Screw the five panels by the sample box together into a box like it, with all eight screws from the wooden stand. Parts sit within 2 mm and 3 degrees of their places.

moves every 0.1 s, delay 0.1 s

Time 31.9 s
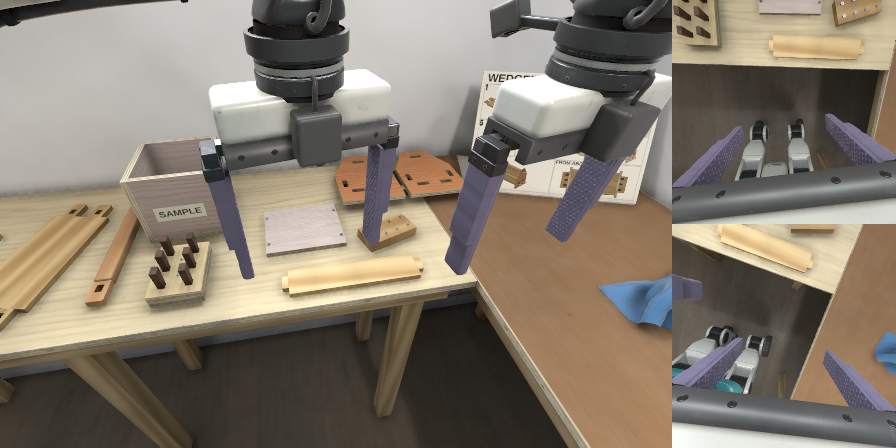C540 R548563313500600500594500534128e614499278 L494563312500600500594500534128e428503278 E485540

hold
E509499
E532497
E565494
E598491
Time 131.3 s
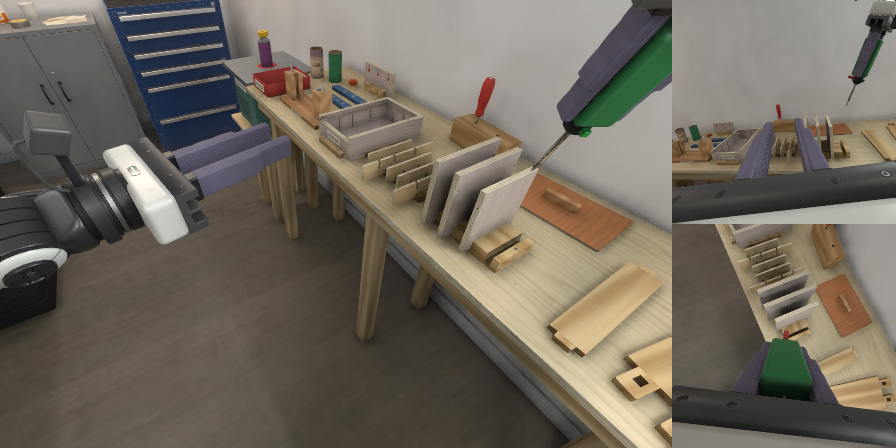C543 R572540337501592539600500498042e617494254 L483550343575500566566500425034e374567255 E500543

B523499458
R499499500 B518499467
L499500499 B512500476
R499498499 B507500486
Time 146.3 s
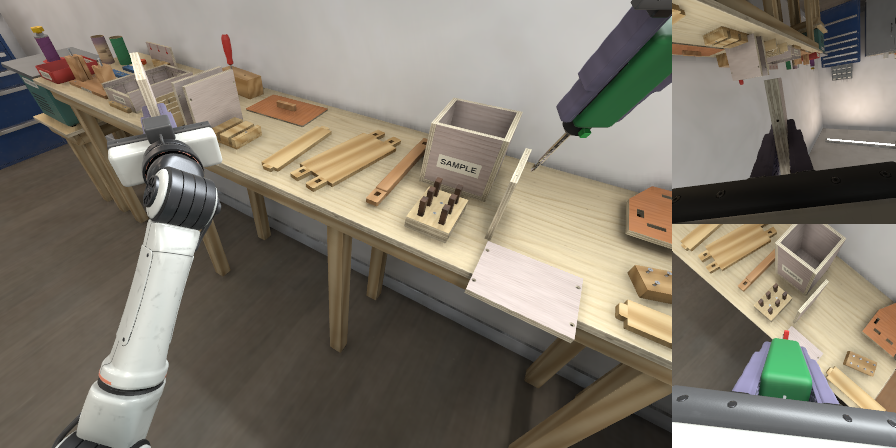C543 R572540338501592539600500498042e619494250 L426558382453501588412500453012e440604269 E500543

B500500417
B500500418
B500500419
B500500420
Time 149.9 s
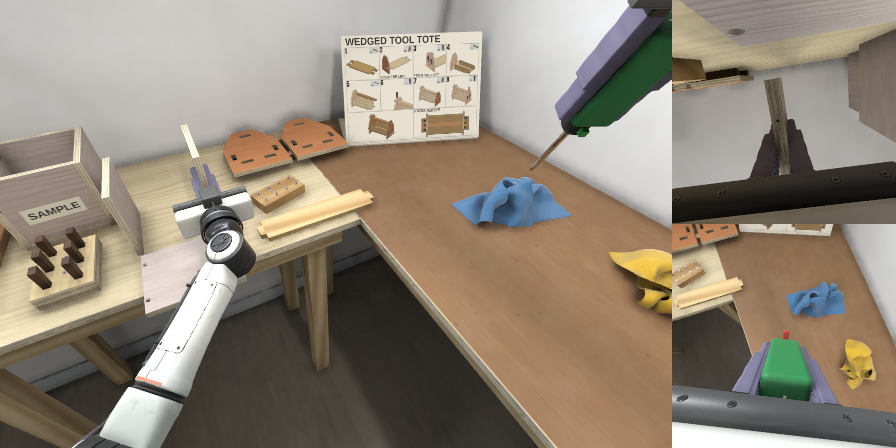C543 R571540338501592539600500498042e617494254 L429598397455500589411500455012e440605264 E500543

L500514500
L500509500
hold
hold
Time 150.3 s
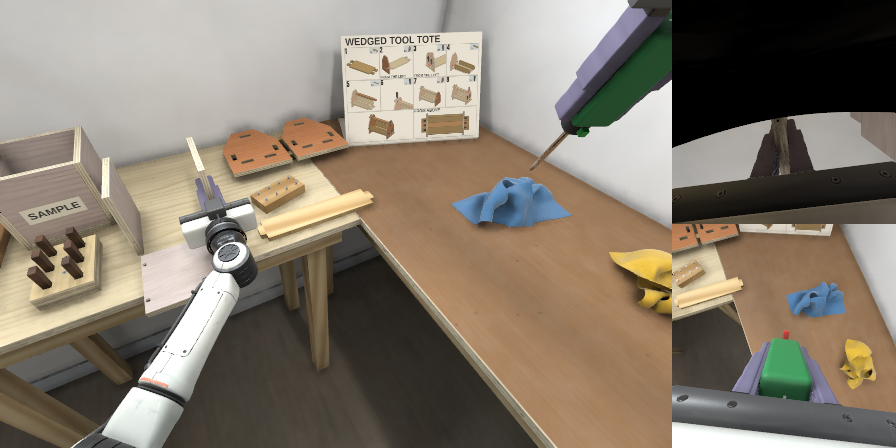C543 R571540338501592539600500498042e617494255 L429604398455501589411500455012e440605265 E500543

hold
hold
L499500499
L499502499
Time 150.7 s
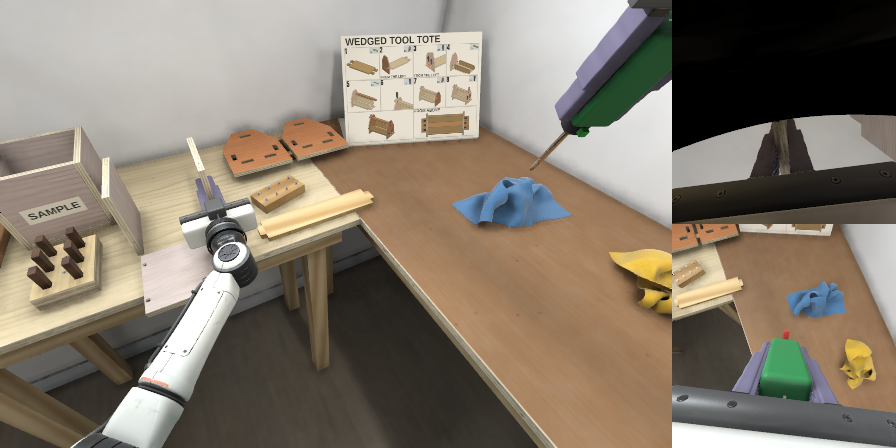C543 R571540338501592539600500498042e617494255 L429604398455501589411500455012e440605265 E500543

L499503499
hold
L500500500
hold
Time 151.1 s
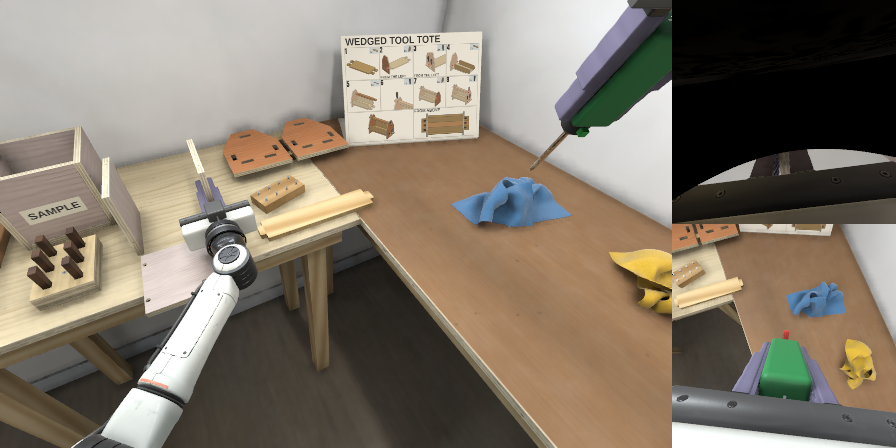C543 R571540338501592539600500498042e617494255 L429605397455501589411500455012e440605264 E500543

hold
L500500500501500500528
hold
L500499500500500500500
hold
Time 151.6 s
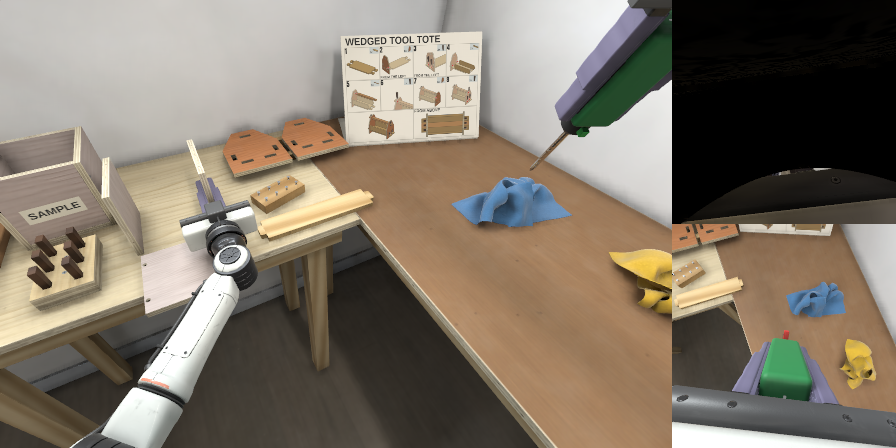C543 R571540338501592539600500498042e617494255 L429606398455500589411500455012e440605265 E500543

hold
hold
hold
hold
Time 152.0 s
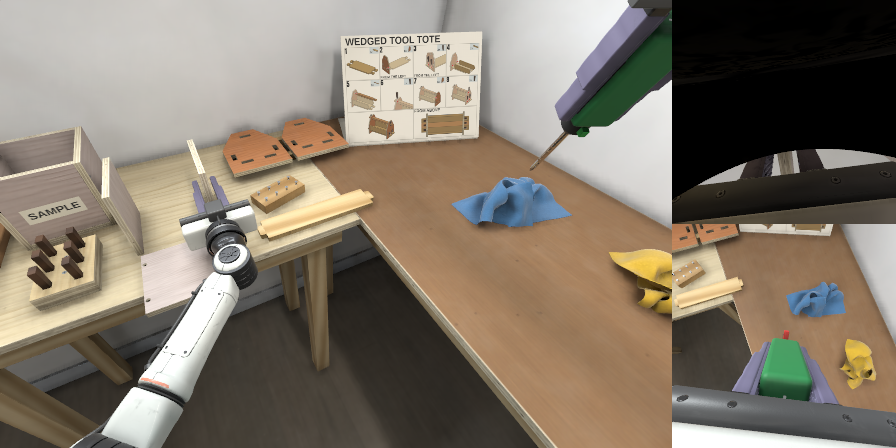C543 R571540338501592539600500498042e617494255 L429605398455500589411500455037e440605265 E500543

L501501497
L506501487
L512500475e500511479
L517500466
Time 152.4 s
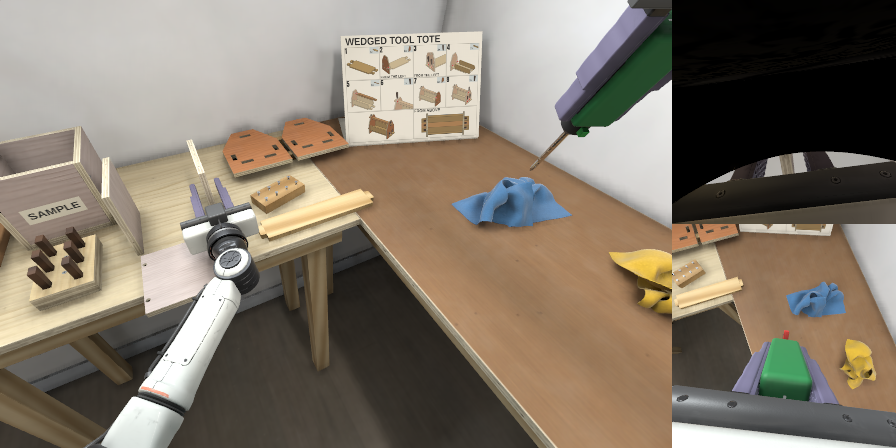C543 R571540338501592539600500498042e617494254 L431605394455500589411500455040e440606262 E500543

L519500462500500501500
L518498463499503507500
L515495466497505514500
L512494471494508522500
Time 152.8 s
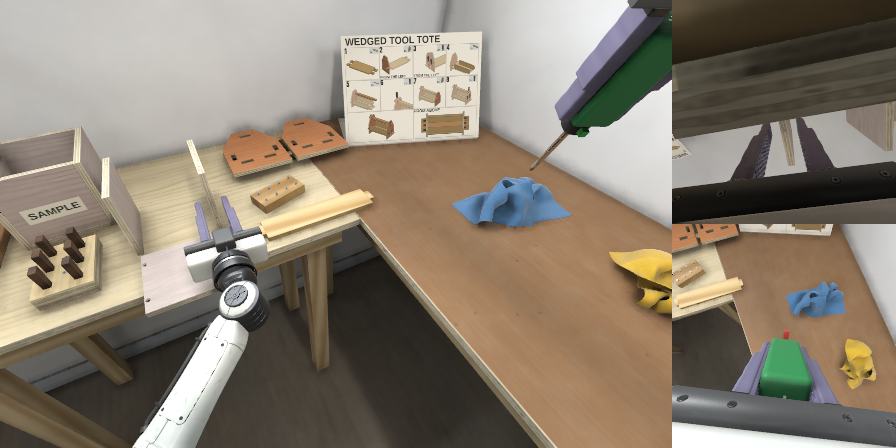C543 R571540338501592539600500498042e617494255 L438605378458499591409493458040e440612248 E500543

L509493476493510528500e468504474
L508492479493512531500
L508493479494512531500
L508493479495512531500
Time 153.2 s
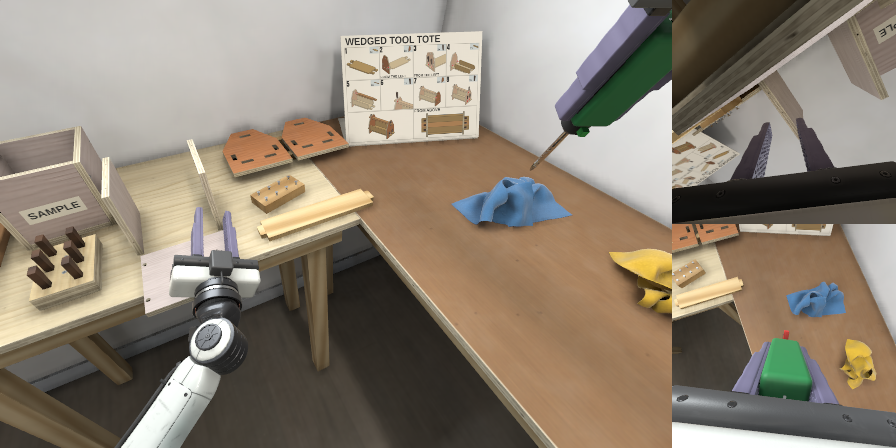C543 R571539338501592539600500498042e617494255 L443602367475494597416452475040e428614236 E500543

L509495481497513531500
L508496483499514530500
L508497483500515530500
L509498484502516530500
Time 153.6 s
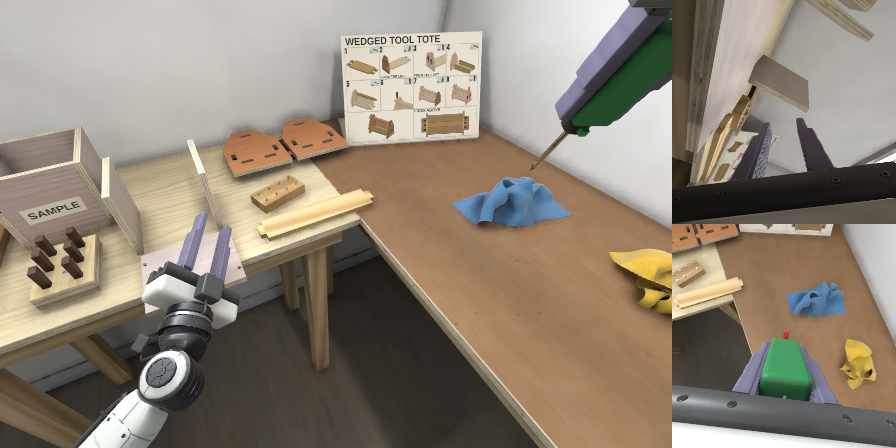C543 R571539338501592539600500498042e617494255 L446600358499491600444418492040e409609229 E500543

L509500485504517529500e456472496
L508501487506517528500e461471498
L507501488507517528500e465470502
L506503489508516528500e467468507
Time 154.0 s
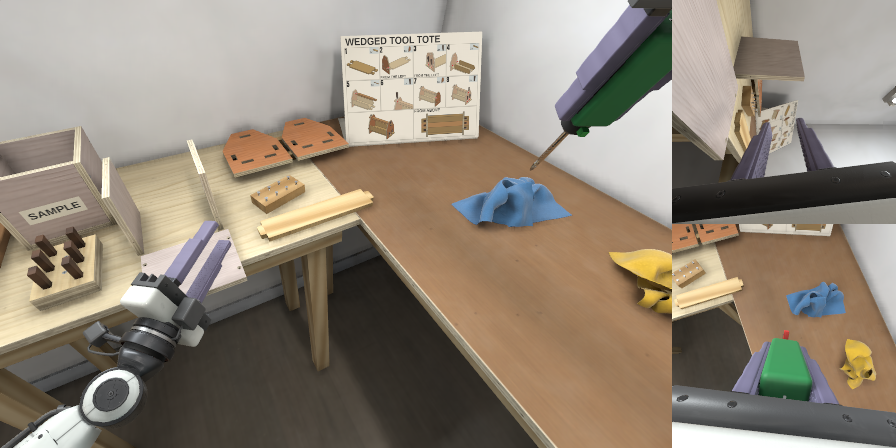C543 R571540338501592539600500498042e617494255 L450600352524490596479402495040e390598226 E500543

L505504490509515528500e468465514
L505504491511514529500
L503504492513513529500
L502504492514512528500
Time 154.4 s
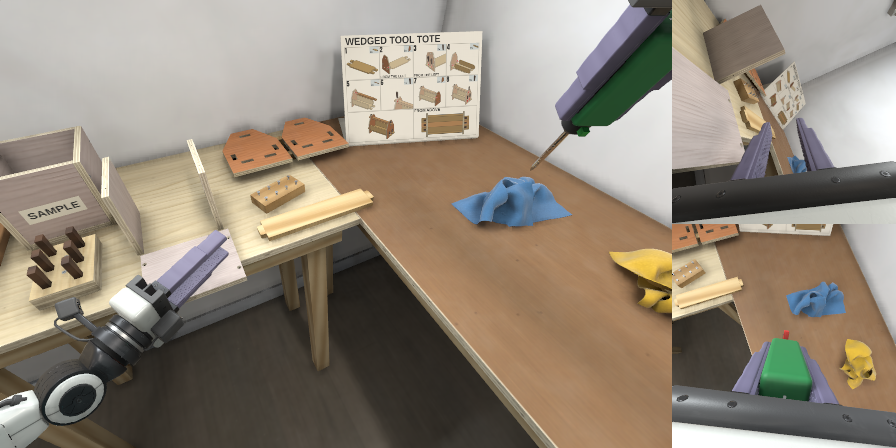C543 R571539338501592539600500498042e617494255 L452601348550493587520404481040e376583232 E500543

L502505493514512528500
L502506493514511529500
L501507494514510529500
L501507494513509529500
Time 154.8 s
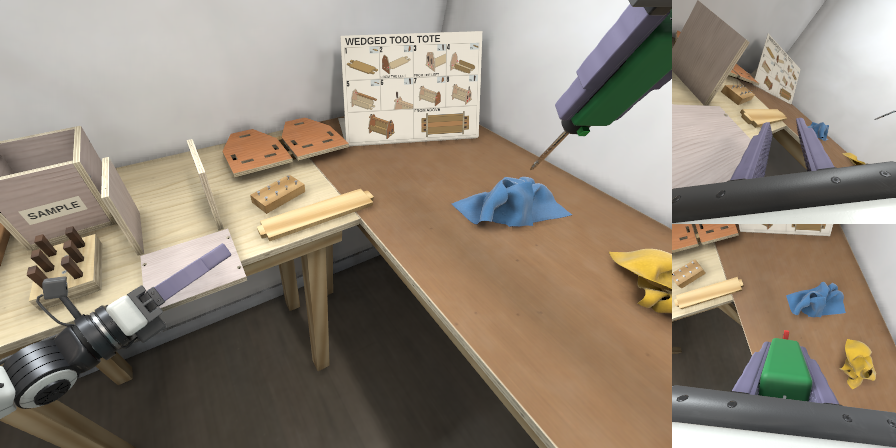C543 R571539338501592539600500498042e617494255 L453604345566501576552427456040e370571237 E500543

L500508494513508530500
L499509493512507531500
L498509493512506531500
L498509493512505531500
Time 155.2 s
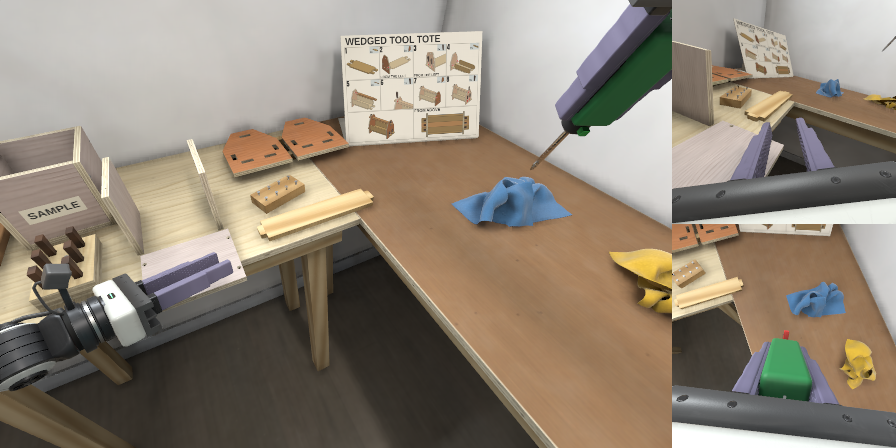C543 R571539338501592539600500498042e617494255 L452608342570521569571473435040e367563239 E500543

L498509494512504531500
L497509493511503531500
L496510493511502531500
L496511493512501531500
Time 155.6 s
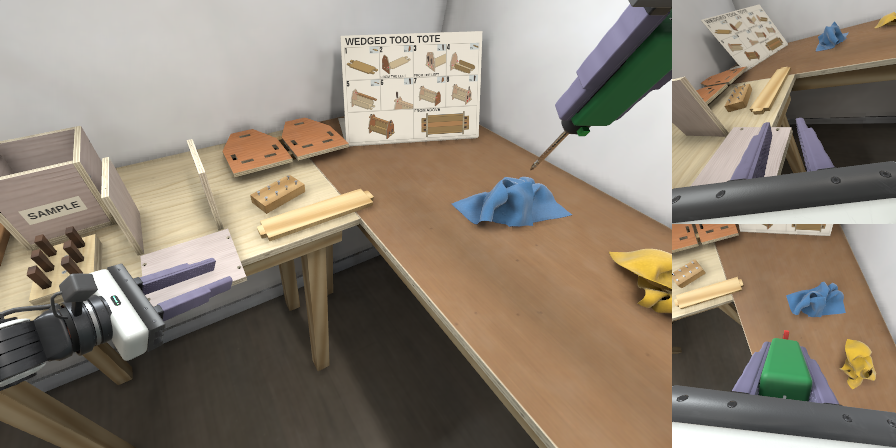C543 R571539338501592539600500498042e617494255 L451612339559539570569520431040e366558238 E500543

L496510493513500531500
L494510493513498531500
L493510494514496530500
L493510494516495529500
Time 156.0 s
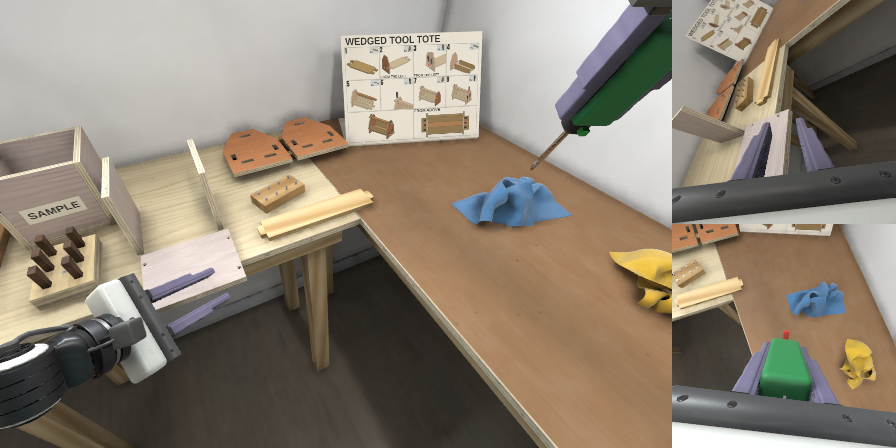C543 R571539338501592539600500498042e617494255 L449616336537547580550563440040e367562237 E500543

L493509494518493528500
L492508495520492526500
L491507495522491523500
L493506495523490520500e528539487
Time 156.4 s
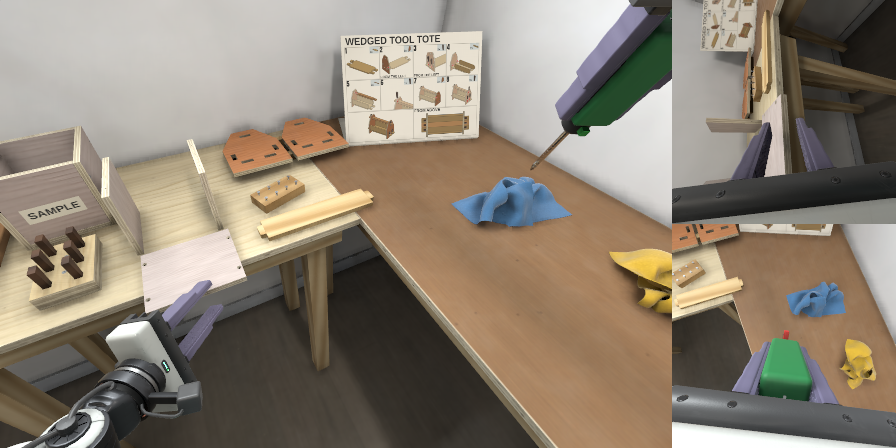C543 R571539338501592539600500498042e617494255 L446620334511532594523591466040e374578234 E500543

L494505494523491518500e528534491
L497503495518493514500
L498502496512496509500
L499501498506498504500
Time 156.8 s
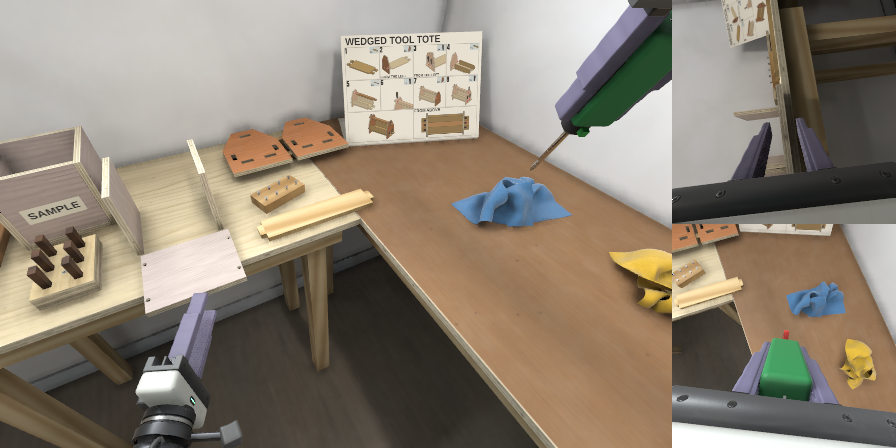C543 R571540338501592539600500498042e617494255 L443623331496505600503600495040e385593229 E500543

hold
hold
hold
L496499508
L492498516
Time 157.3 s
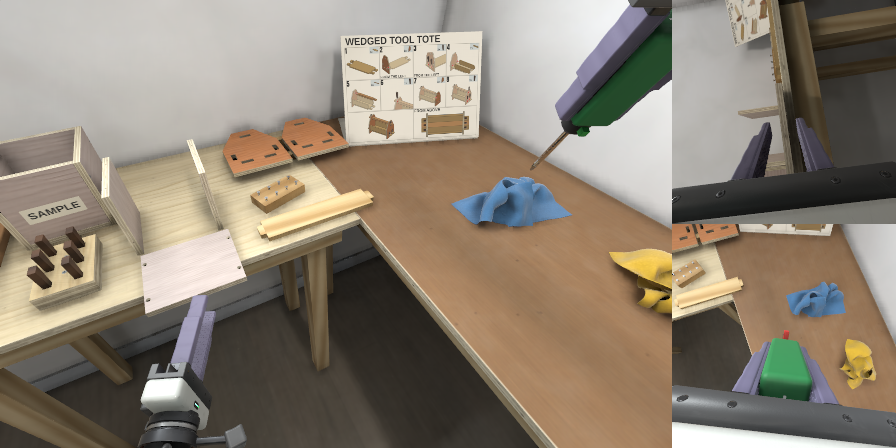C543 R571539338501592539600500498042e617494255 L443623331494500600500600500040e387595229 E500543

L490499519
L491500518
L491499517
L491500517
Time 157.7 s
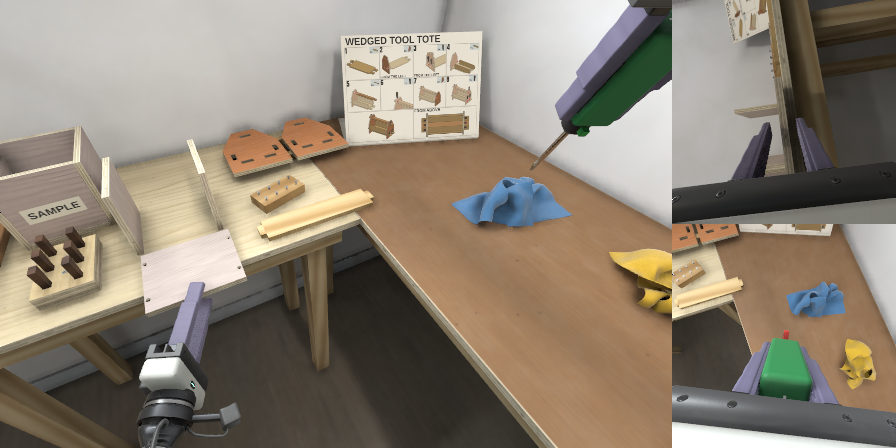C543 R571539338501592539600500498042e617494255 L440623337494500600500600500040e386594232 E500543

L492500515
L494500512
L496499507
hold
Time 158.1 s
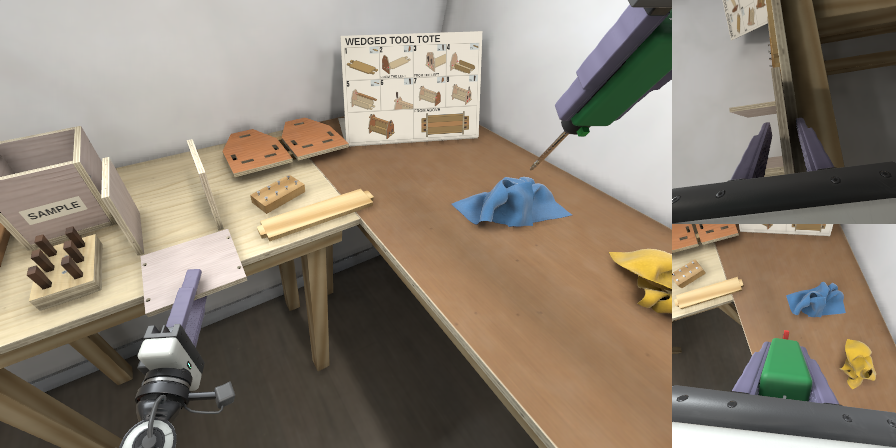C543 R571539338501592539600500498042e617494255 L436623345494500600500600500040e386593235 E500543

hold
hold
L500500499500500500460
hold
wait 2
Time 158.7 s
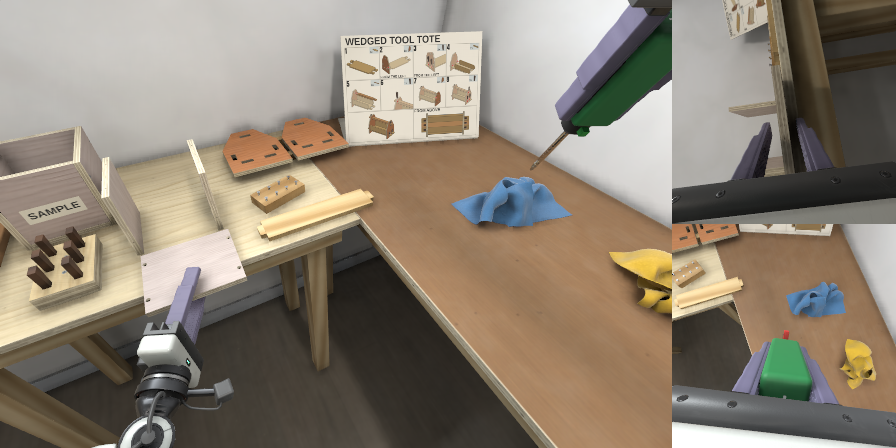C543 R571539338501592539600500498042e617494255 L436622346494500600500600500040e386593235 E500543

hold
L500500500
hold
hold
L501493499
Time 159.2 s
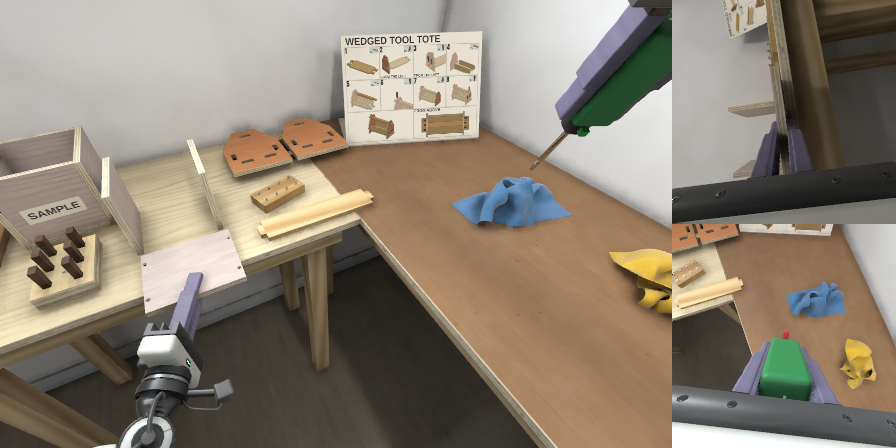C543 R571539338501592539600500498042e617494255 L436623345494500600500600500012e386593235 E500543

L501482498
L507474497500502500500
L517472497501505501500
L529472497501507501500e497495507
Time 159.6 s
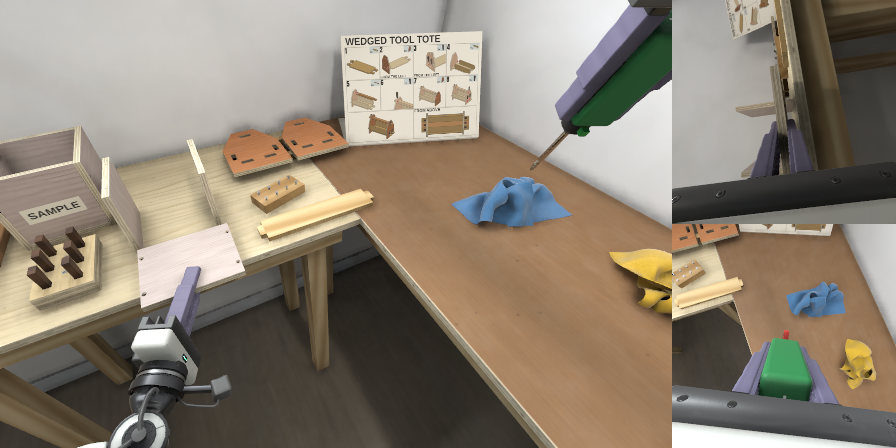C543 R571539338501592539600500498042e617494255 L437616345495501600500600499012e384591235 E500543

L540473497501510500500
L546472498501513500500
L547472498501514500500
L547472497500513500500
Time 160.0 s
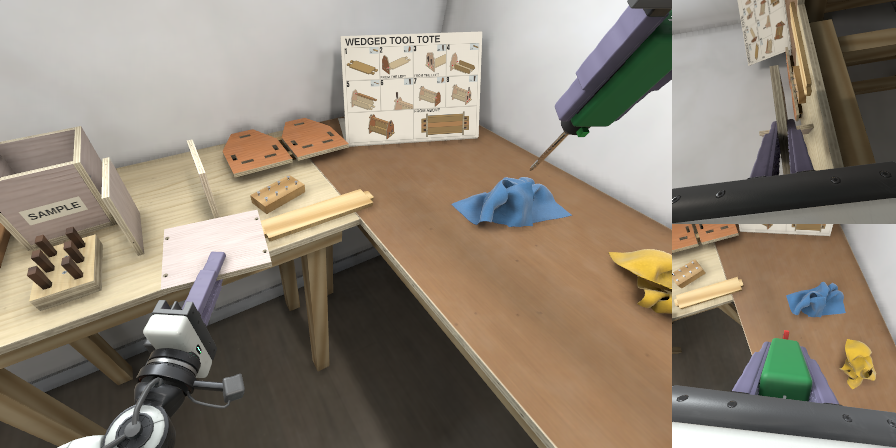C543 R571540338501592539600500498042e617494255 L454605343510501600500600499012e384590238 E500543

L547473496501513500500
L547472496501514500500e506500520
L546472496501513500500e507499524
L547472496500513499500
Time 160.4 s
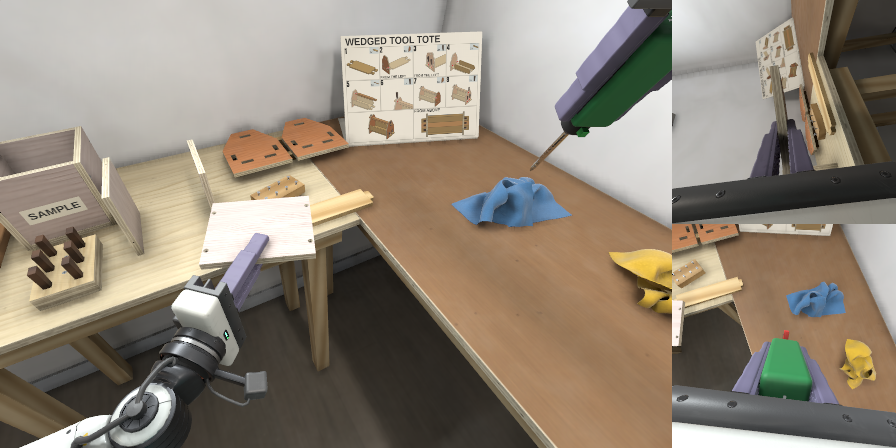C543 R571540338501592539600500498042e617494255 L474593342530501595499600500012e386591245 E500543

L547473496500513499500
L546473496501513500500
L546472495501514500500
L545473495501513500500
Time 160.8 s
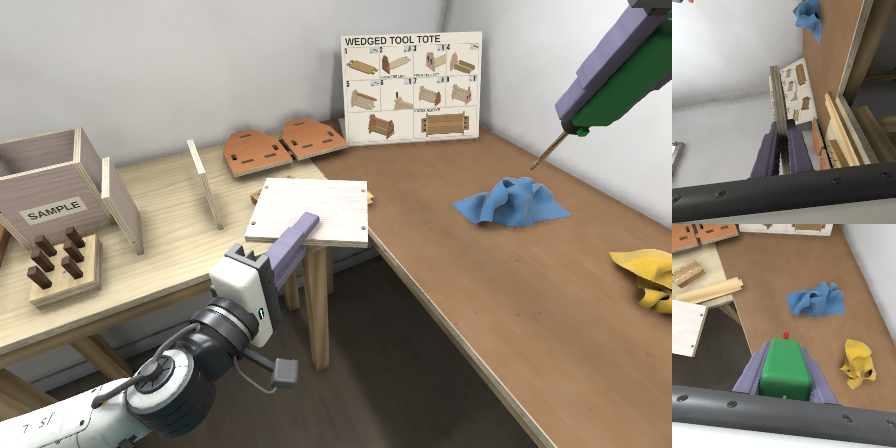C543 R571539338501592539600500498042e617494255 L495581340548501588500600499012e392591257 E500543

L542475495501512500500e516489532
L534479496500510500500
L523485497500507500500
L513492498500504499500
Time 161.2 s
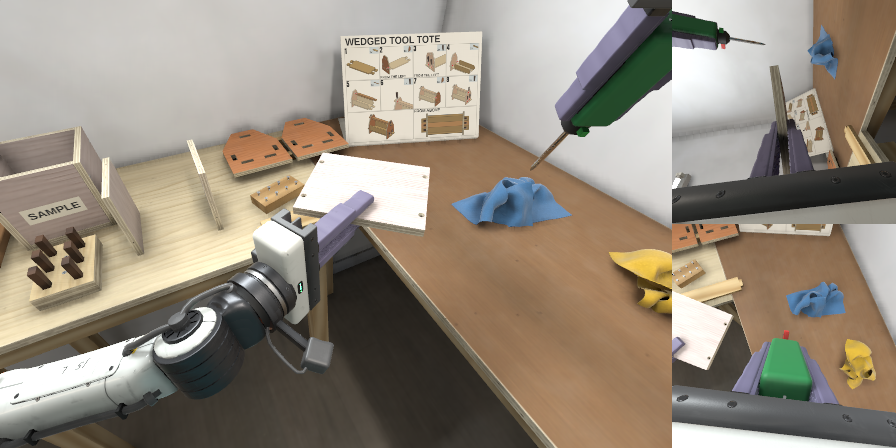C543 R571540338501592539600500498042e617494254 L513570338563501578499600500012e399586271 E500543

L505496499
hold
L499499500501500500500
hold
